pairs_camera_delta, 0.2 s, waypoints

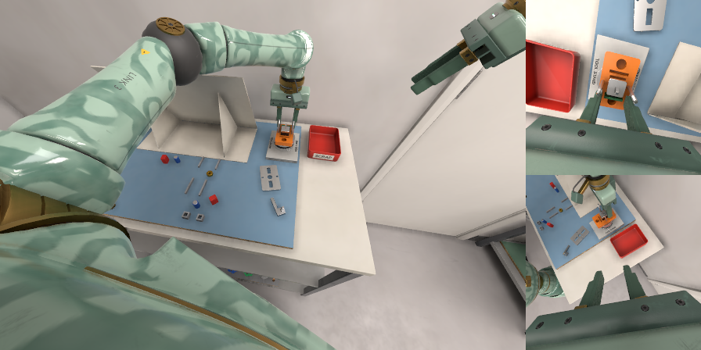R 321 -189 357, -44 34 83, 49 -68 54, 36. L 80 -177 601, 0 62 78, -99 -13 11, 39. Base. Head 30 52. Camera 467, 0 -62 -79

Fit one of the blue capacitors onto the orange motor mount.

R: position x=+0 y=+0 z=+0 | L: position x=+0 y=-16 z=-26 rotation rx=+0.0 ry=+0.2 rz=+0.2 | base forward=+0 left=+0 turn_left=+0.0
